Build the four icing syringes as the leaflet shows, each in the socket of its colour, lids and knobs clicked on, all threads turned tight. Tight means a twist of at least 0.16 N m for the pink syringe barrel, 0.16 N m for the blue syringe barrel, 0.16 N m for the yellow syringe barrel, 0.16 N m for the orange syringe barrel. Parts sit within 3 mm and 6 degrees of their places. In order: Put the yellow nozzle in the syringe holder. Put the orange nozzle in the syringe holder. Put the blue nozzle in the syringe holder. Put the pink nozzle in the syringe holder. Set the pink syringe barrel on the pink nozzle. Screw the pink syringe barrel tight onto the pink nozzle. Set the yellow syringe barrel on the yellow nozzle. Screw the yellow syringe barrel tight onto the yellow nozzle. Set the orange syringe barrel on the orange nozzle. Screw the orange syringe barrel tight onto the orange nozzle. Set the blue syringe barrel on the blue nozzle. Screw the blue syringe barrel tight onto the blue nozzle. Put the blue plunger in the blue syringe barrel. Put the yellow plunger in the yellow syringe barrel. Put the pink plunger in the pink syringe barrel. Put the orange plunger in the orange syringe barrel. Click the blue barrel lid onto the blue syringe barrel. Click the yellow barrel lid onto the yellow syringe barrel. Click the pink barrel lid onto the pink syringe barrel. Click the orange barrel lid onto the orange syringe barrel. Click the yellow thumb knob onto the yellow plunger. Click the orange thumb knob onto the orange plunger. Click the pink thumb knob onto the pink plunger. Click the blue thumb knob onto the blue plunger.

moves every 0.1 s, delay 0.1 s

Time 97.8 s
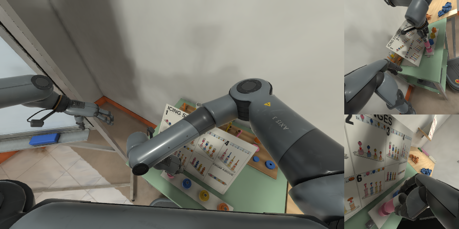C553 R500649289502600499589498455028t515524623i525568625m506567624r487541558e553564307 L418619325501600500404501471096t517512622i529394623m506393625r487460566e376529246

R500500500500555499500r500501499
R501500500500555500500r500501499
R501500500501555500500e543506492
R500500500501555500500
R500500500500555501500e547500486
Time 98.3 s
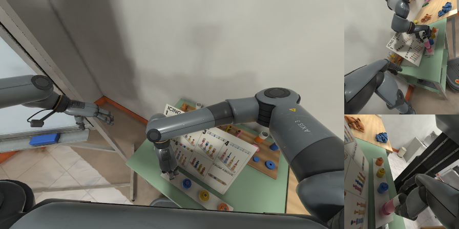C553 R500649288503600500506499400027t515524623i525568625m506567624r486542556e573569304 L418619325501600500404501471096t517512622i529394623m506393625r487460566e376529246

R500500500500555501500
R500500500501555501500
R501501500501555500500e544494477
R501501500501551501500t506533489i499482495
R500500499501541501500
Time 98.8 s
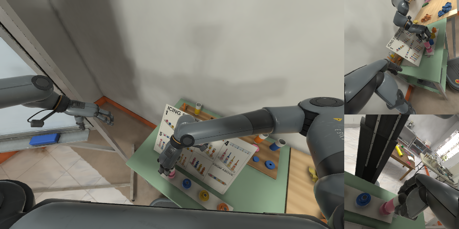C553 R499650289503600499414502450027t516524624i525568625m506567624r486542556e597567293 L418619325501600500404501471096t517512622i529394623m506393625r487460566e376529247

R500500499501533501500
R500500500501530501500
R500500499501529501500
R500500499501529500500
R500500499501529500500
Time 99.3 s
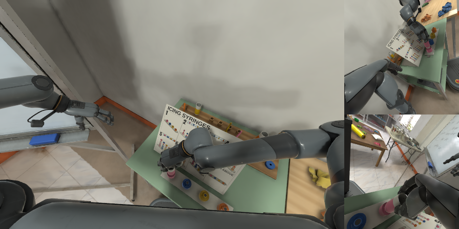C553 R499650288503600498400503499027t516524624i525568625m506567624r486542556e607577279 L418620325501600500404501471096t517512622i529394623m506393625r487460566e376529246

R500500499502529500500
R500500500502529500500
R499500500502529500500
R499500500501529500500
R500500500501529499500
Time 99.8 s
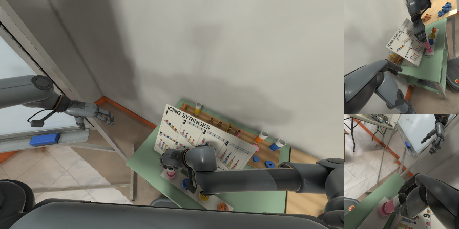C553 R499650288501600498414502552027t516524624i525568625m506567624r486542556e608595262 L418619325501600500404501471096t517512622i529394623m506393625r487460566e376529247

R500500500502529499500e485530477
R499500500502530499500t507533488
R500500500501527499500
R500499500501520500500
R500500500500499500500t510533488m500484494
